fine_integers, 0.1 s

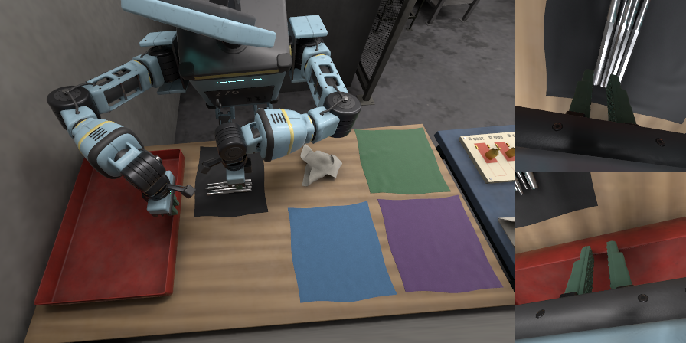R 566 -220 929, 0 -1 -100, 100 -1 0, 18. L 497 -25 918, 1 -1 -100, -100 0 -1, 18. Base. Camera 862 29 1597, -51 1 -86, 8 100 -4
56595,-22029,92854,22305,22044,-36,1810,49655,-2538,91827,-22197,22198,-174,1811,0,0,0

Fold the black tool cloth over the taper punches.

56073,-19529,91990,22284,22069,-46,2321,52144,1161,91786,-22219,22163,-152,2322,5,11,0
